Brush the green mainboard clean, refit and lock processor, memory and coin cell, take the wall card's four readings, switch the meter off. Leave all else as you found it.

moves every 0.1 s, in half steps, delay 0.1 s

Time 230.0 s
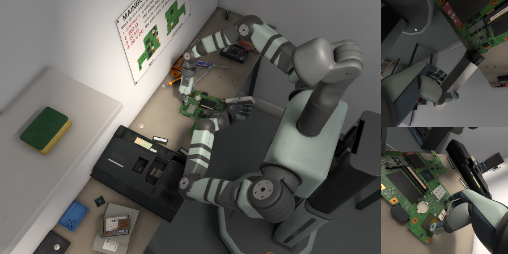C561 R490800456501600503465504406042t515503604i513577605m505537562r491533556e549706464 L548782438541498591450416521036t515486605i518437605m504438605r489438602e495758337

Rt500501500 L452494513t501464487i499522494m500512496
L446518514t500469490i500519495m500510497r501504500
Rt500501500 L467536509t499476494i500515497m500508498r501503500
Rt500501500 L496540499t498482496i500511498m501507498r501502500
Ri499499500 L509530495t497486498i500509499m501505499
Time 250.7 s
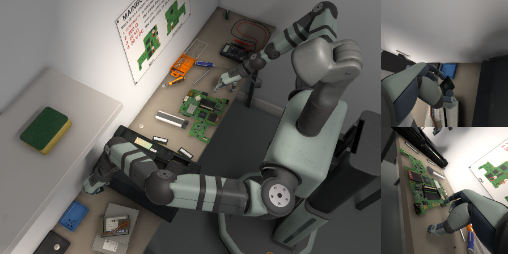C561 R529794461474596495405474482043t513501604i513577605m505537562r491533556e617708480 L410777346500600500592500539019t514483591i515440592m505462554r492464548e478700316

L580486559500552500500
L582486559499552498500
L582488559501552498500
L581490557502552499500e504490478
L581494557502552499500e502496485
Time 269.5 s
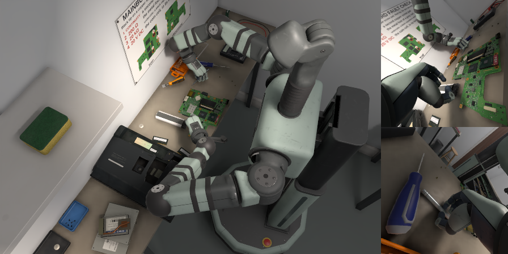C561 R503805486501600500574499432001t515529590i516547591m505537560r491534553e523714475 L497786413486591540531542415006t515474590i515447591m505464563r492466556e474726316

hold
Ri500497499m500500497r500500498
hold
Rm500500498r500501498
hold
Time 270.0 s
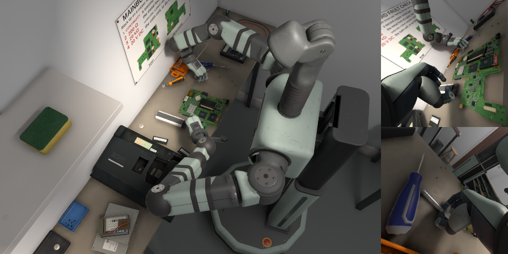C561 R503805486501600500574500432000t515529590i516546591m505537556r492534551e523714475 L497786413486591540531542415006t515474590i515447591m505464563r492466556e474726316

hold
R507488502
R509476504
R507454504
R504440499499498502500
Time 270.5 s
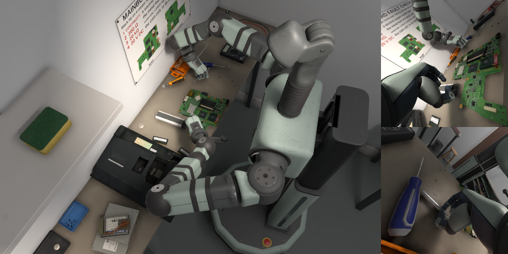C561 R504802487501600500574499432001t515529590i516547591m505537555r491535549e524712476 L497786413486591540531542415006t515474590i515447591m505464563r492466556e474726316

R499434488489490507500
R495442474481478513500
R490460463470466520500
R486478456461458525500
R486486454457454526500
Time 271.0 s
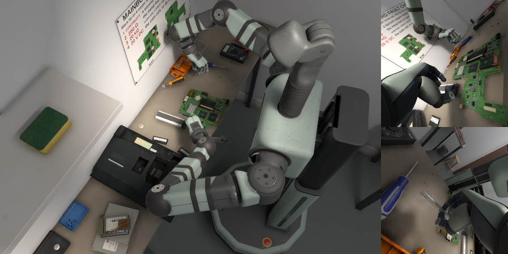C561 R502789481490598482585499448001t515529590i516547591m505537555r491535549e527700477 L497786413486591540531542415006t515474590i515447591m505464563r492466556e474726316

R485488452458454528500
R489490451458456530500
R492490448459456532500
R494488448457456532500
R494490448457456532500
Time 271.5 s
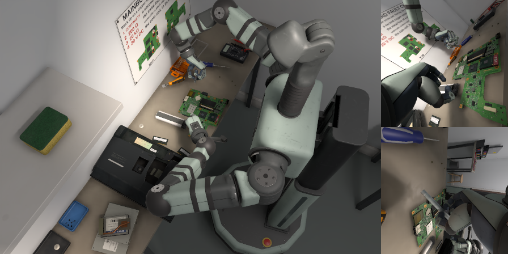C561 R498785467482579441598511486001t515529590i516547591m505537555r491535549e527697476 L497786413486591540531542415006t515474590i515447591m505464563r492466556e474726316

R497492449457458532500
R499492451457460532500
R502492452455460533500
R504492451455462533500
R506494453455462535500
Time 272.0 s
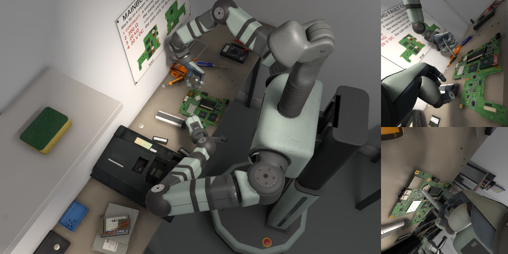C561 R497782453493544411591540513001t515529590i516547591m505537555r491535549e527697476 L497786413486591540531542415006t515474590i515447591m505464563r492466556e474726316

R507494455455464535500
R509494456454464535500
R512494460452466536500
R512494461452468536500
R515494463452468536500
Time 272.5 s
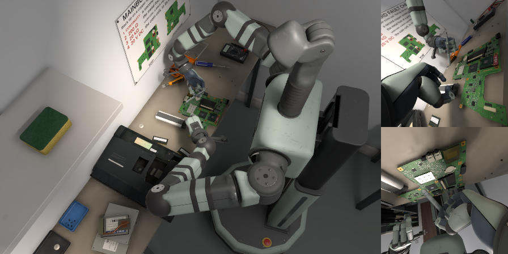C561 R500780442517505402567573515001t515529590i516547591m505537555r491535549e526701476 L497786413486591540531542415006t515474590i515447591m505464563r492466556e474726316

R515494465452470538500
R518494468452470538500
R519494472452472536500
R521494472450472536500
R520492476450474536500
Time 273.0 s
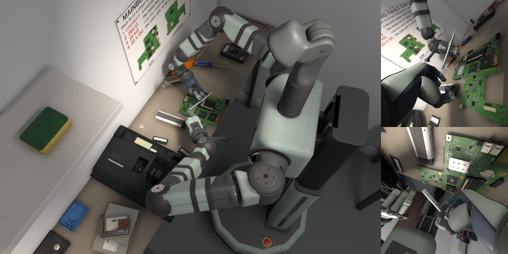C561 R505778434547474416537593492001t515529590i516547591m505537555r491535549e524706476 L497786413486591540531542415006t515474590i515447591m505464563r492466556e474726316

R521490478448474537500
R522488480448476537500
R524488481448478537500
R525488485447478535500
R524488487445480535500
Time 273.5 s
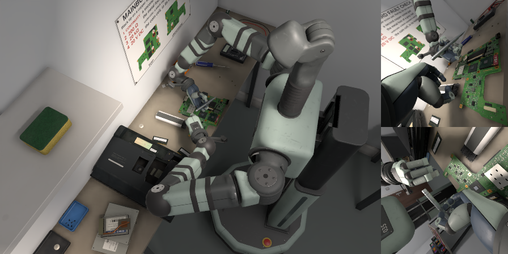C561 R512775429575462446511588453001t515529590i516547591m505537555r491535549e523712475 L497786413486591540531542415006t515474590i515447591m505464563r492466556e474726316

R524488489445480535500
R525490491445482535500
R523490492445482535500
R523492492445484533500
R523494494443484534500
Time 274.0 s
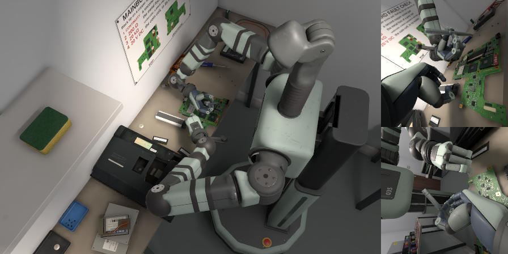C561 R518772428594472479498556417001t515529590i516547591m505537555r491535549e523717475 L497786413486591540531542415006t515474590i515447591m505464563r492466556e474726316

R524496496443486534500
R522496496442486532500e507538502
R520502497446488529500
R516520498458492522500
R512536497475494513500
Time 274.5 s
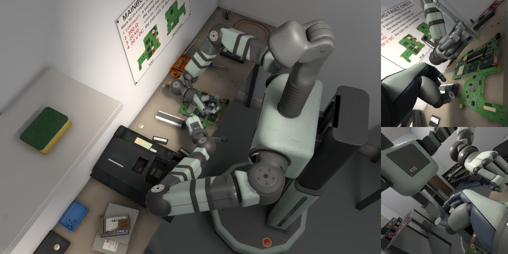C561 R523773428600496500500508400001t515529590i516547591m505537555r491535549e524725475 L497786413486591540531542415006t515474590i515447591m505464563r492466556e474726316

R506544498489496507500
R504540499
R502524499
hold
R501500498
